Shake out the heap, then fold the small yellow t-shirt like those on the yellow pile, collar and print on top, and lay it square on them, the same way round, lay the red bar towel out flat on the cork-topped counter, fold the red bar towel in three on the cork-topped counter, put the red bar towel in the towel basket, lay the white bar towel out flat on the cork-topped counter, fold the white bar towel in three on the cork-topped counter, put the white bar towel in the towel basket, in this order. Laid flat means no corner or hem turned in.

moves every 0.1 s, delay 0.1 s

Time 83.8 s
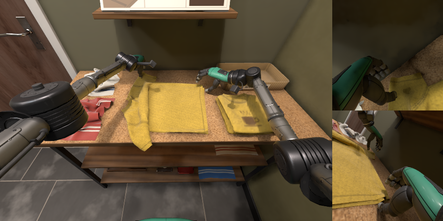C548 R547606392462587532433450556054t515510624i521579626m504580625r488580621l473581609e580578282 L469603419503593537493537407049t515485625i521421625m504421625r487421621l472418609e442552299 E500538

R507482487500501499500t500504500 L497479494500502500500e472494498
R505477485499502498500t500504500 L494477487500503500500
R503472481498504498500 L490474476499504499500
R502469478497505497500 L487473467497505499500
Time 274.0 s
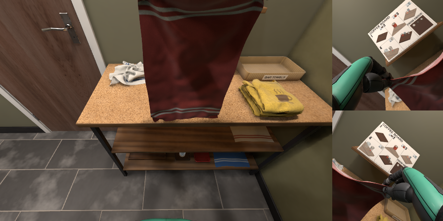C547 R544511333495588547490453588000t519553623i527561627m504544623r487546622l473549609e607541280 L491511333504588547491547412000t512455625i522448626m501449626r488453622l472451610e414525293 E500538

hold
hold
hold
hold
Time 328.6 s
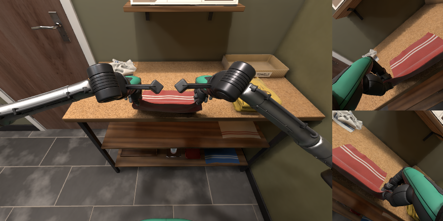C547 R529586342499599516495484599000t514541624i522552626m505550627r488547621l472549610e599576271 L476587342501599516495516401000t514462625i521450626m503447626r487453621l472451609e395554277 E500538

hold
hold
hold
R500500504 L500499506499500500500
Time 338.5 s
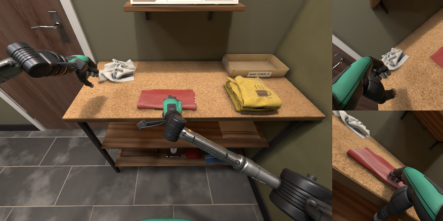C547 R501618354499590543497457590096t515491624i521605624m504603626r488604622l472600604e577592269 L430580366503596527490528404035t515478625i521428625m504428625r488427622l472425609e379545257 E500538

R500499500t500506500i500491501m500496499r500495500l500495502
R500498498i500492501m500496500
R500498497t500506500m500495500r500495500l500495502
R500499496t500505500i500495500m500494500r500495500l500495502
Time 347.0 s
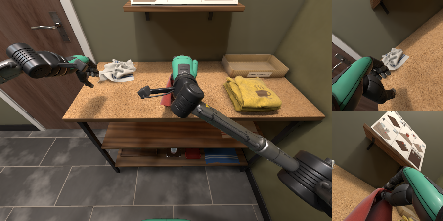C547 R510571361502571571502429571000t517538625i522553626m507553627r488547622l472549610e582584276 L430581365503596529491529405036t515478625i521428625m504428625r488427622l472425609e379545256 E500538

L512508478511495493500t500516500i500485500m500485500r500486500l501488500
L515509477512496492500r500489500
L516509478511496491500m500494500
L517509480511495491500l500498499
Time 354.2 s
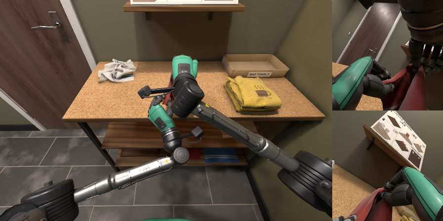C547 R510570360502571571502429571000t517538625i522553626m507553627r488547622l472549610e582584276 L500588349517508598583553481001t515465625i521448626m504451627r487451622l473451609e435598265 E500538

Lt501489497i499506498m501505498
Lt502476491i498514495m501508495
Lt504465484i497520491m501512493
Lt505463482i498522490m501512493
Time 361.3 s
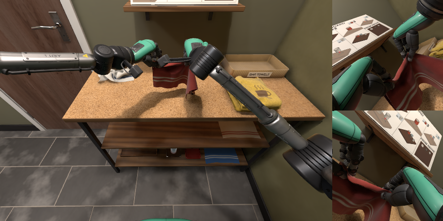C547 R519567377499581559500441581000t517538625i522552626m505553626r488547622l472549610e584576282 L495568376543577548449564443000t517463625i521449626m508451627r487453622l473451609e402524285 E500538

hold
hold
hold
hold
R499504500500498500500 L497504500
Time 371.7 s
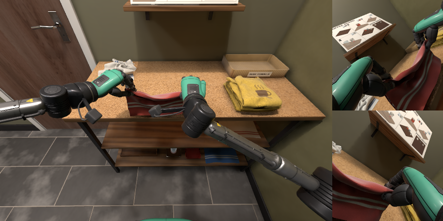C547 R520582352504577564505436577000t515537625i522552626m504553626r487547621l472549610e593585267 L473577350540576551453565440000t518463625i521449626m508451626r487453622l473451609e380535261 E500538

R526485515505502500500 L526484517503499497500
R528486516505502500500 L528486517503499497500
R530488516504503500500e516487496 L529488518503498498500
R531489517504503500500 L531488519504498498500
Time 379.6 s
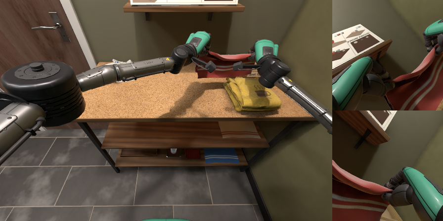C547 R589571399517562577513421560000t515538625i521552626m504553626r487547621l472549610e607570268 L542564398544562565465579449000t518463625i521449626m508452626r487453622l473451609e448543301 E500538

R486501516500497500500 L486500515500498500500
R487500515501497500500 L487500513
R492500509 L492499508
hold
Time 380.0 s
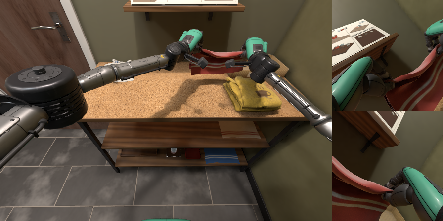C547 R583571405514561578511421561000t515538625i521552626m504553626r487547621l472549610e602570273 L537565404543562566466579448000t518463625i521449626m508452626r487453622l473451609e449545300 E500538

R500499500500500500500
R501499499
hold
hold
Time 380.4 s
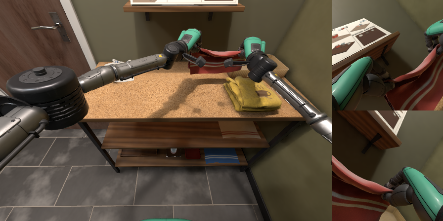C547 R583571406514562578511421561000t515538625i521552626m504553626r487547621l472549610e602570273 L536564404543562566466579448000t518463625i521449626m508452626r487453622l473451609e449545300 E500538

hold
hold
L500498499
hold
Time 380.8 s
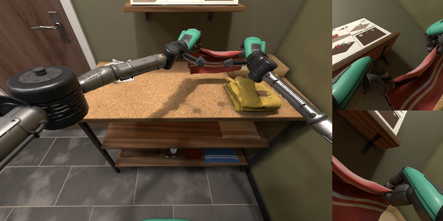C547 R583571406514561578511421561000t515538625i521552626m504553626r487547621l472549610e602570273 L536564404543562566466579448000t518463625i521449626m508452626r487453622l473451609e449545300 E500538

hold
hold
hold
hold
Re497505500
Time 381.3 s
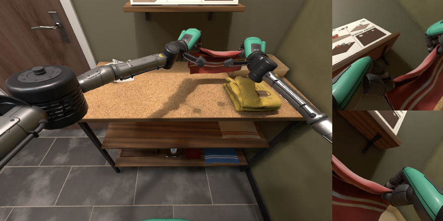C547 R583571406514561578511421561000t515538625i521552626m504553626r487547621l472549610e602570273 L536564404543562566466579448000t518463625i521449626m508452626r487453622l473451609e449545300 E500538

R499500500e489515499
Re482522499
Re478523499
R500501499500500500500e476522499
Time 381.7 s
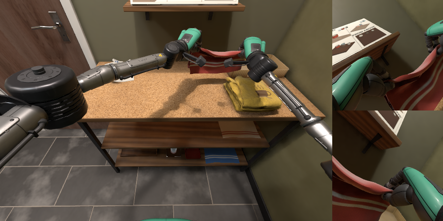C547 R583571406514561578511421560000t515538625i521552626m504553626r487547621l472549610e595578273 L536564404543562566466579448000t518463625i521449626m508452626r487453622l473451609e448544300 E500538

Re475520500
R499501500500500500500e473518501 L500500500
Re471516502
R499500500500500500500e471514502
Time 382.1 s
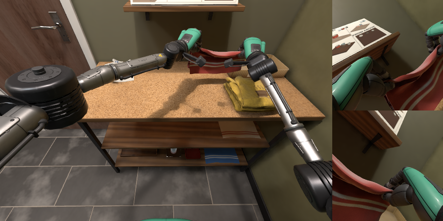C547 R583571406513562578511421561000t515538625i521552626m504553626r487547621l472549610e584586273 L536564404543562566466579448000t518463625i521449626m508452626r487453622l473451609e449545300 E500538

R499500499e479509502
Re491504501
hold
hold
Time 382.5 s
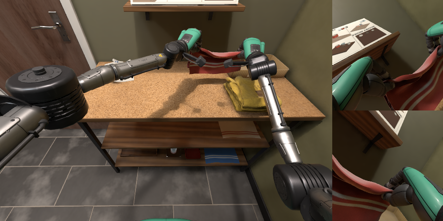C547 R583571406514561578511421560000t515538625i521552626m504553626r487547621l472549610e579588273 L536564404543562566466579448000t518463625i521449626m508452626r487453622l473451609e449545300 E500538

hold
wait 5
B500499500
B503495500
B508489500
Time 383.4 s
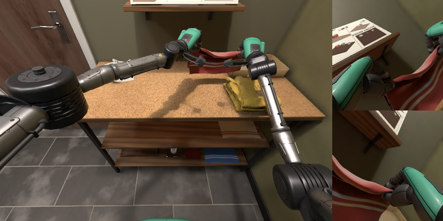C547 R583571406514561578511421560000t515538625i521552626m504553626r487547621l472549610e579588273 L536564404543562566466579448000t518463625i521449626m508452626r487453622l473451609e449545300 E500538

B514482500
B519475500
B523469500
B526464500
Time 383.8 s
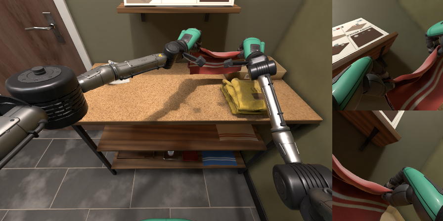C547 R583570406514561578511421560000t515538625i521552626m504553626r487547621l472549610e579588274 L536564404543561566466579448000t518463625i521449626m508452626r487453622l473451609e449545301 E500538

B530459500
B533455500
B534453500
B535452500
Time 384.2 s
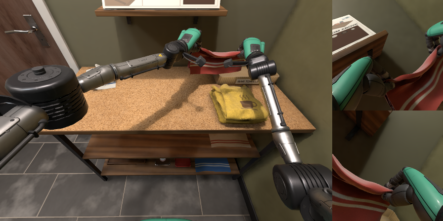C547 R583571406514561578511421560000t515538625i521552626m504553626r487547621l472549610e582588275 L536564404543562566466579448000t518463625i521449626m508452626r487453622l473451609e451545302 E500538

B536452500
B535452500
B533454499
B531457499
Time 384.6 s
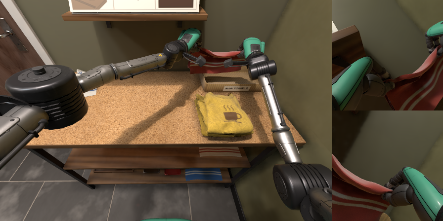C547 R583571406514561578511421560000t515538625i521552626m504553626r487547621l472549610e581588275 L536564404543562566466579448000t518463625i521449626m508452626r487453622l473451609e451545302 E500538

B529462500
B525466500
B520472500
B516479500
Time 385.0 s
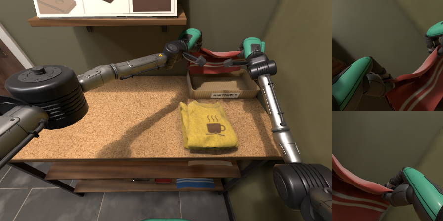C548 R583571405514562578511421561000t515538625i521552626m504553626r487547621l472549610e578588273 L536564404543562566466579448000t518463625i521449626m508452626r487453622l473451609e448544300 E500538

B511485500
B505492500
hold
hold
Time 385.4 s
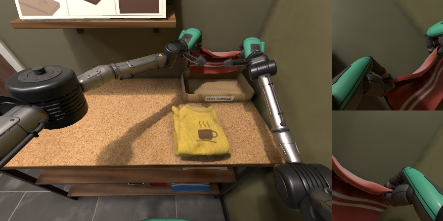C548 R583571405514562578511421561000t515538625i521552626m504553626r487547621l472549610e578588273 L536564404543562566466579448000t518463625i521449626m508452626r487453622l473451609e448544300 E500538

hold
hold
hold
hold
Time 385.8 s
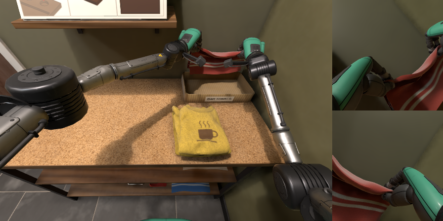C547 R583571406514561578511421560000t515538625i521552626m504553626r487547621l472549610e579588273 L536564404543562566466579448000t518463625i521449626m508452626r487453622l473451609e449545300 E500538

hold
hold
hold
hold
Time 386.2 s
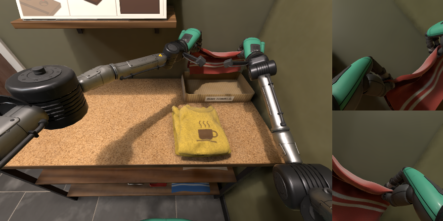C547 R583571406514561578511421560000t515538625i521552626m504553626r487547621l472549610e579588273 L536564404543562566466579448000t518463625i521449626m508452626r487453622l473451609e449545300 E500538

hold
hold
hold
hold
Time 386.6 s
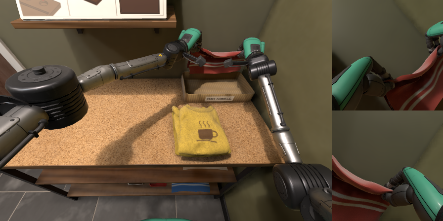C547 R583571406514561578511421560000t515538625i521552626m504553626r487547621l472549610e579588273 L536564404543562566466579448000t518463625i521449626m508452626r487453622l473451609e449545300 E500538

hold
hold
hold
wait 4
R500503500 L500504500
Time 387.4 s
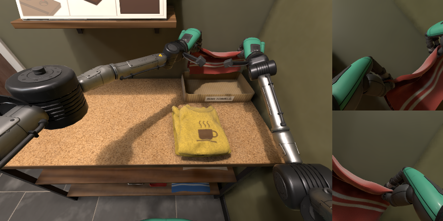C547 R583571406514561578511421560000t515538625i521552626m504553626r487547621l472549610e579588273 L536564404543562566466579448000t518463625i521449626m508452626r487453622l473451609e449545300 E500538

R499508500 L500508501
R499513500500501500500 L500513503501499499500
R499515500 L499515504
R499516501 L499518504
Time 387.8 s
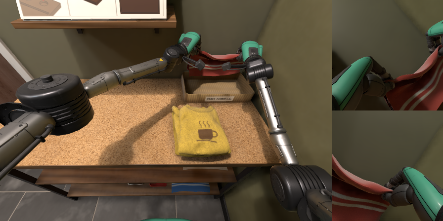C547 R583576406514561578511421560000t515538625i521552626m504553626r487547621l472549610e577590272 L536569406543561567467579449000t518463625i521449626m508452626r487453622l473451609e451551299 E500538

R500516502 L499517504501498500500
R499516502 L500517505e515511495
R499516503 L500516507500498500500e518506496
R500516505 L500516507e522503495
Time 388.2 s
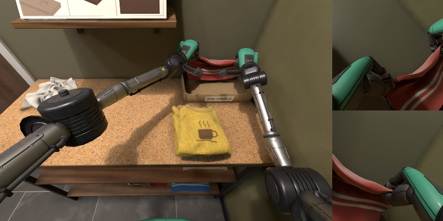C547 R582582407514561578511421560000t515538625i521552626m504553626r487547621l472549610e575591272 L536575408542560568468580449000t518463625i521449626m508452626r487453622l473451609e456555297 E500538

R500516505 L499516506500499500500e523499495
R500514501498500500500 L500514502499499501500
R500514496496501501500 L500513496498499501500
R500510493495501501500 L500510492497500502500
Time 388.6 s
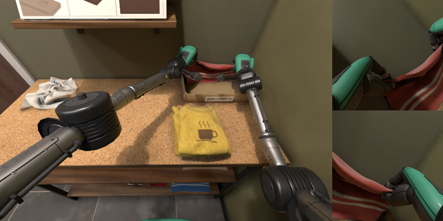C547 R583590408514564576512423563000t515538625i521552626m504552626r487547621l472549610e572591272 L536583409540562568469579447000t518463625i521449626m508452626r487453622l473451609e463557295 E500538

R500507491494500501500 L500507490496501502500
R500505490494501501500 L501504487495501503500
R500505489495501501500 L501504485495501503500
R500504489495501501500 L500506484494501504500
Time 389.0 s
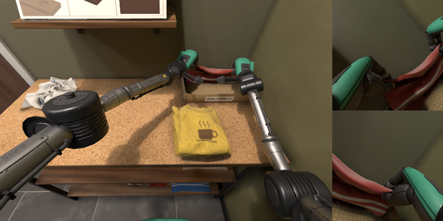C547 R583593403514570570514428568000t515537625i521552626m504552626r487547621l472549610e575593270 L536586404538568563465574442000t518463625i521449626m508452626r487453622l473451609e454555298 E500538

R500506490494500501500 L500507485494501504500
R500506491493500501500 L501508487493501504500
R501507491493500502500 L501508488493502503500
R501506493494500502500 L501507489495501503500
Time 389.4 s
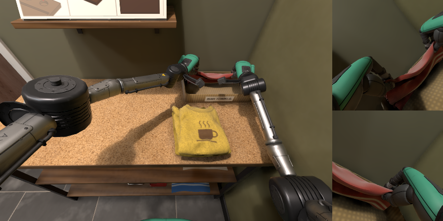C547 R583596400513576564515435574000t515537625i521552626m504552626r487547621l472549610e577593268 L536590398535575556460566437000t518463625i521449626m508452626r487453622l473451609e450549299 E500538

R500505495495500501500 L501506492496501503500
R500502497497500500500 L500503495
R500501499498500500500
hold
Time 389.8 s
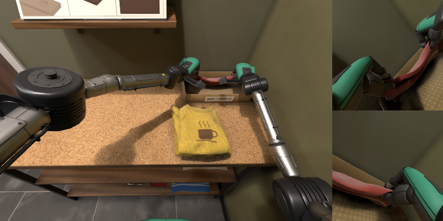C547 R583598398513580559516439578000t515537625i521552626m504552626r487547621l472549610e578593267 L536593395533578552457562434000t518463625i521449626m508452626r487453622l473451609e449546300 E500538

hold
hold
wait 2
R500501498499500501500 L501502498498500501500
R500503496498500501500 L501504495497500502500
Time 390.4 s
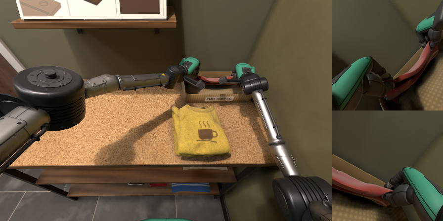C547 R583598398512580559516440578000t515537625i521552626m504552626r487547621l472549610e579593267 L536593395533579552457562434000t518463625i521449626m508452626r487453622l473451609e449546300 E500538

R500506494496500501500 L501507493495500503500
R500507493494500501500 L501510491494500504500
R500508493493500501500 L502510491494500504500
R500508493493500502500 L501510493494500504500
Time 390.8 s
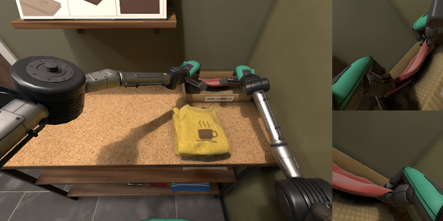C547 R583602394511585552517447583000t515537625i521552626m504552626r487547621l472549610e580593267 L537598391529585545454553429000t518463625i521449626m508452626r487453622l473451609e451540301 E500538

R500509494492500502500 L501511494493500504500e510491500
R500509495492500502500e506495503 L501511494493500505500e511493499
R500507497493500501500e505495503 L500510495494500504500e510494499
R501504498495500501500 L501506497496500503500e508495498
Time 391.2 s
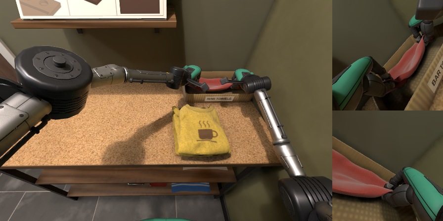C547 R583606392509590542519457588000t515537625i521552626m504552626r487547621l472549610e582591267 L537603388523590536451543424000t518463625i521449626m508452626r487453622l473451609e455537300 E500538

Le505498499
R500500499 L500500499
hold
hold
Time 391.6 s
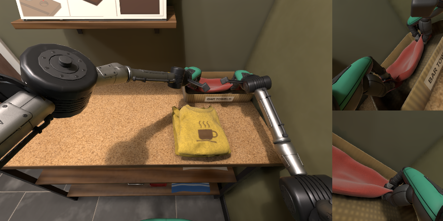C547 R583607392508591540519459589000t515537625i521552626m504552626r487547621l472549610e582591268 L537604388522591534450541423000t518463625i521449626m508452626r487453622l473451609e457537300 E500538

hold
R500501498 L500502497
R500502496 L500504495
R500503495 L500505494e493507501
R500503495 L500504494e493508501
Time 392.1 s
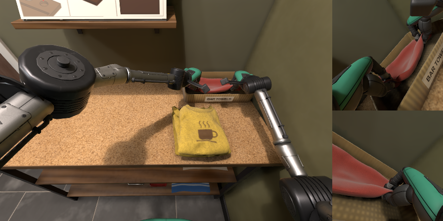C547 R583608391508591540519459589000t515537625i521552626m504552626r487547621l472549610e582592266 L537605386522591535450541423000t518463625i521449626m508452626r487453622l473451609e455538300 E500538

Le495505500
R500499499 L500500499
R500500499
hold
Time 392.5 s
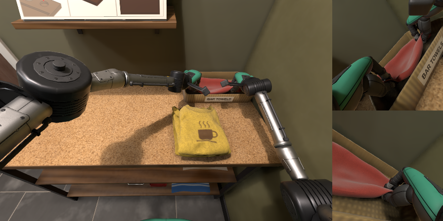C547 R583608390508591540519459589000t515537625i521552626m504552626r487547621l472549610e582592266 L537606385522591534450541423000t518463625i521448626m508452626r487453622l473451609e454540300 E500538

hold
R499499499t505537482i497478490 L501499498
R499499498t503526488i499488495m501497497r499506501l499505500 L502499496t500476489i499512495m497504496r500494500l498494501
R499499496t501503497i500507500m500510499r500513501l498515501 L502499496t498498497i500494499m497490499r499484501l497483501
